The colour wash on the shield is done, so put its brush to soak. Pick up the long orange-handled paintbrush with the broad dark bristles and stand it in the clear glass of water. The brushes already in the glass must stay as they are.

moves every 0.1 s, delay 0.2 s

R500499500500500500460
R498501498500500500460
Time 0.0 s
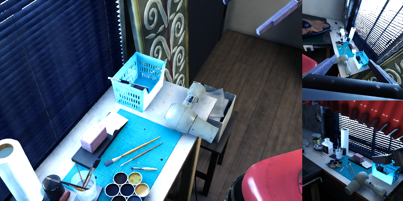C547 R560616436423551462446482582128

R494505495500500499460
R488511489500500498500
R482517484500500497500
R476523478500501496460
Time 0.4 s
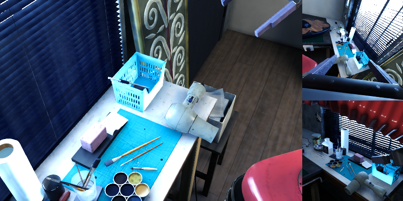C547 R557620433424553461446483582114

R470528472501501494460
R466532468501501494460
R464532467501501494460
R464533467500501494460
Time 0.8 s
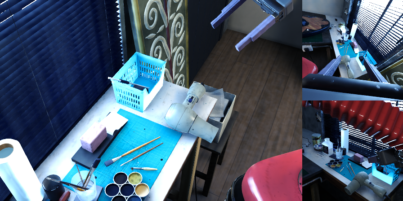C547 R546630423427558463446486583082

R464532467500501494460
R464533467500501494460
R464532467501501494460
R464533467501501493500
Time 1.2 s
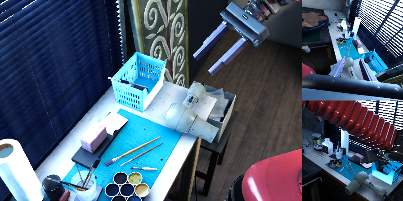C547 R531644410432563463446490583046

R464534468500501494500
R464535469500501494500
R465535470500501494500
R465536471501501494500
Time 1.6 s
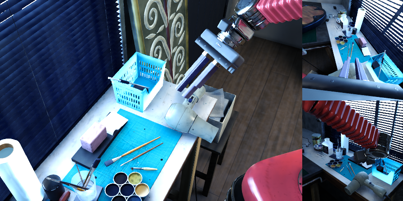C547 R514660395438570464446495584015

R465537473501501495500
R469535477500501495500
R474531483500501496500
R481524489500501497500
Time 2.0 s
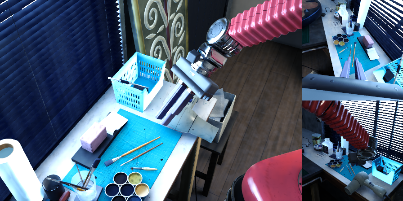C547 R501675385444575465447499585015

R487517493500501498500
R493509496
R497503499
hold
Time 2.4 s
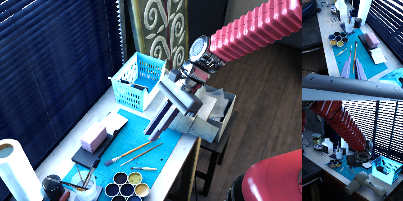C547 R496681382445577466447500585015

hold
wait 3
R500497500
hold
hold
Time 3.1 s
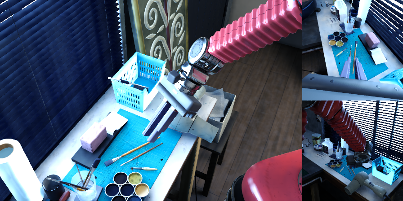C547 R496681382445576466447500585015

hold
R497502501
R494505501
R489510500500501500500
R486513498
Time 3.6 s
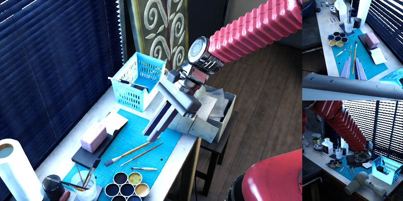C547 R495682382445576466447500585015

R486514497
R488513496
R492510496501501500500
R495506497
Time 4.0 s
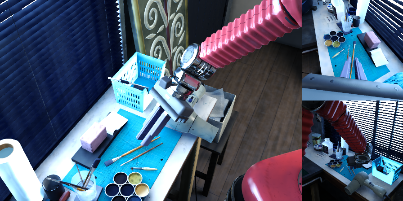C547 R490687382445576466448500585015

R498503498500500500500
hold
hold
R501498500500500500484
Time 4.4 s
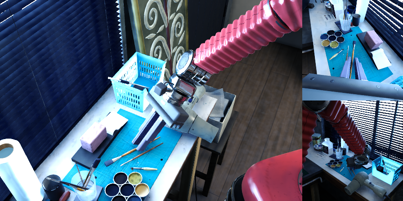C547 R488690380445577467448500586015

hold
hold
hold
hold
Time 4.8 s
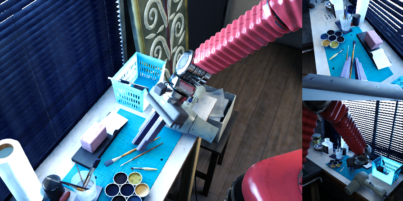C547 R488690381445577467448500586006

hold
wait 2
R499494499
R499487499501500502500
R498476499503499504500
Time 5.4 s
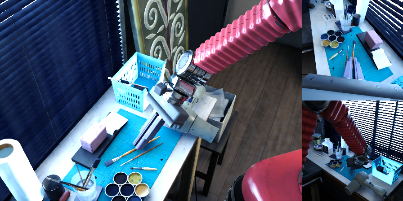C547 R488689380445577467449500586005

R498467497505496507500
R495460494510486511500
R495459491516475514500
R495464491520468515500
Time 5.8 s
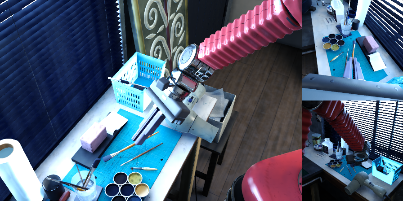C547 R487678379440574468442488581005

R496470490521465515500
R495476490522463515500
R496478490522463516500
R496480490521464516500
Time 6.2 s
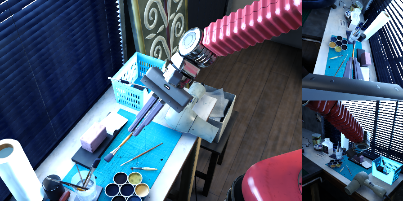C547 R486666376441572463421459545005

R496480490520464516500
R496481490520463516500
R497481490520463516500
R497482489520463516500
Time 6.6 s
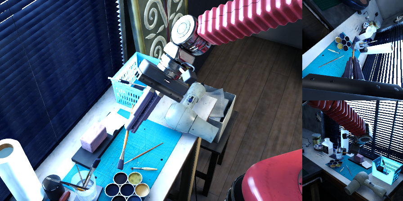C547 R484658372446572455425436487005

R496482488519463516500
R495483488518463517500
R495483488517463517500
R496483488517462517500
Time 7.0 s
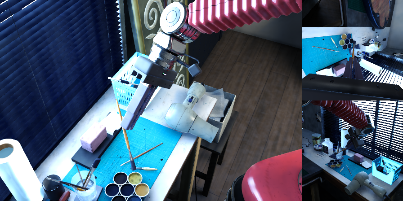C547 R483651367455574450461433437005

R496483488517462517500
R495484487516462517500
R495485487515462517500
R495485487515461517500
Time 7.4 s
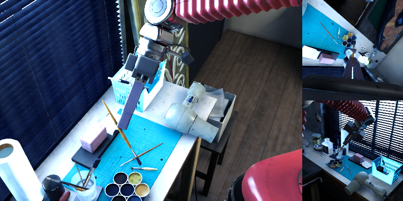C547 R481645362465577447516450415005

R495485487514461517500
R493485485513461517500
R491484483513461517500
R488480478512462517500
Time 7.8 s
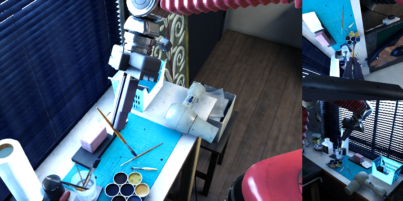C547 R479638356476582448574481436005

R484477471510465516500
R477476463507474513500
R473481458503484510500
R471496459501490505500
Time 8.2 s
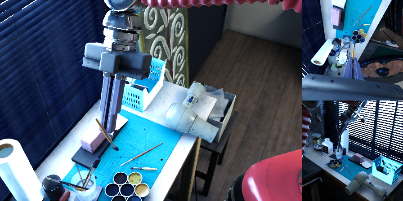C547 R474631347483585451596504474005

R472512466499493501500
R480526480499496497500
R490530494499499496500
R496525502499501496500
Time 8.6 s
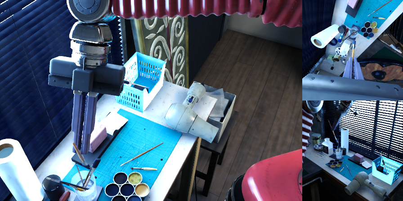C547 R462631332486585450599510488005

R499516504
R500507503500501499500
hold
R500499500
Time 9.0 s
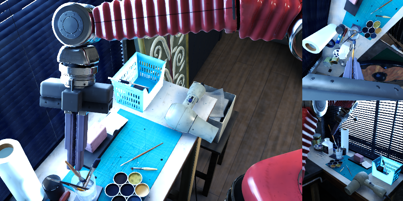C547 R461641332489585449599505488005

hold
hold
R500501501
R500504502
R501510504
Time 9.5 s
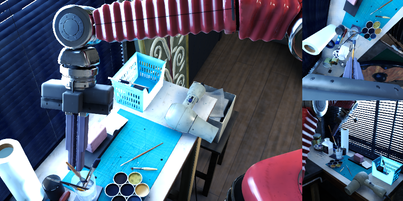C547 R461641332489585449599505487005

R502514505
R503516506500499501500
R504516506500499502500
R506517506500499504500
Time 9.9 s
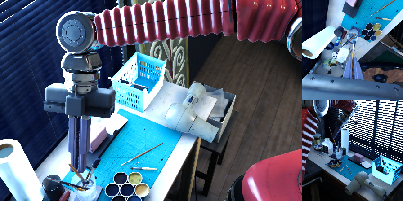C547 R461647334489585449599505488005

R507516506501499504500
R507516506501499504500
R505515505501498504500
R504515505501498504500
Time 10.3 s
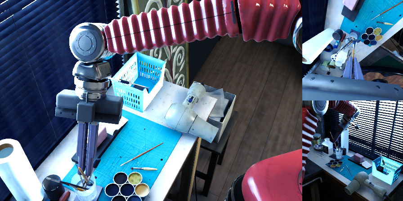C547 R464654337486585449599510489005

R503514505501499504500
R501513505501499504500
R500512504500499504500
R500510503500499503500
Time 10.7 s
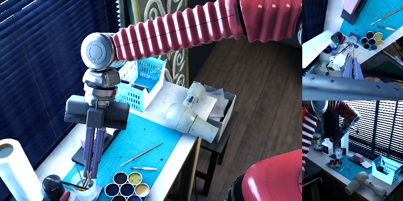C547 R465660339482584450598516492005

R499508503
R499505503501500501500
R499504502501500501500
hold
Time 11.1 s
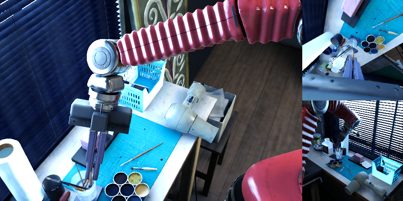C547 R464664340479584450598520493005

hold
R500500500500500500500
R500500500500500500511
hold
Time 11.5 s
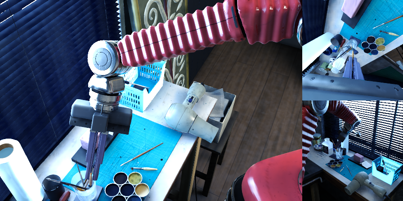C547 R464664340479584450598520493005

hold
hold
hold
hold
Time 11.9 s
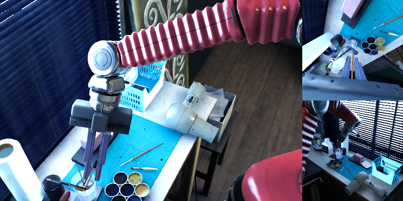C547 R464665340479584450598520493016

hold
R501496502
R502492504
R504484508
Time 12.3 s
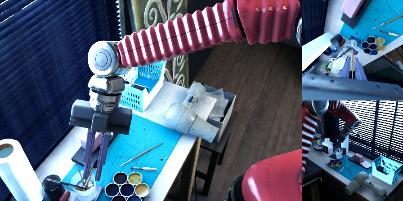C547 R464664341479584450598520493016

R505477511500500500530
R506469516
R507463519500500500540
R508459520500500500540
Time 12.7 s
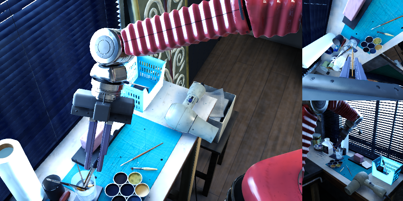C547 R466654346479584450598520493016

R508459519500500500540
R507464516500499500540
R506471513500499500540
R504480509500500500536
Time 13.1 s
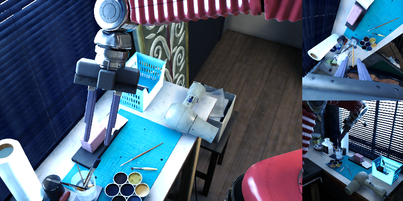C547 R469640353479584450598521493043

R502487505
hold
hold
R500499500
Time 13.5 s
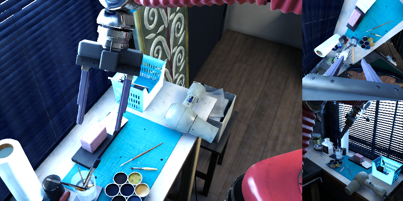C547 R471635355479584450598521493079

hold
hold
hold
hold
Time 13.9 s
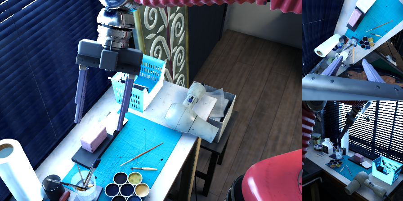C547 R471635355479584450598521493079

hold
hold
hold
hold
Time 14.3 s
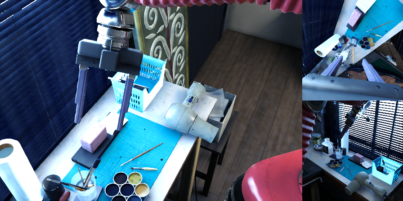C547 R471635355479584450598521493079

done
